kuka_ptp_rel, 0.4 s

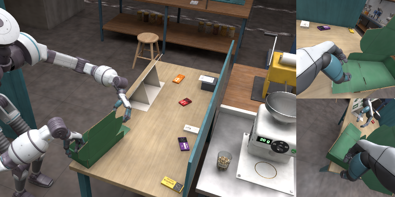R joints 62 41 -34 116 66 -90 -28, 623 -156 886, 5 -21 -98, 24 95 -19, 35, tips 21 30 153, 30 82 154, 6 87 155. L joints 51 51 -27 100 87 -55 28, 711 230 867, -20 -71 -67, -98 15 13, 42, tips 22 -27 153, 29 -89 154, 6 -90 154. Torso joints 441. Base. Camera 1396 -1086 2135, -27 75 -60, 93 36 3

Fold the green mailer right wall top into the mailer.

R: PTP_REL {A1 -0.21, A2 -0.35, A3 1.41, A4 2.91, A5 -3.04, A6 -0.46, A7 9.29}
R: GRIP(49.2)
R: SET_thumb({thumb_x -0.1, thumb_y -4.0, thumb_z 0.0})
R: SET_index({index_x -1.0, index_y 5.6, index_z -0.7})
R: SET_middle({middle_x -0.5, middle_y 4.3, middle_z 0.3})
L: PTP_REL {A1 -0.12, A2 0.08, A3 0.06, A4 0.11, A5 0.04, A6 0.07, A7 -0.01}
L: GRIP(42.0)
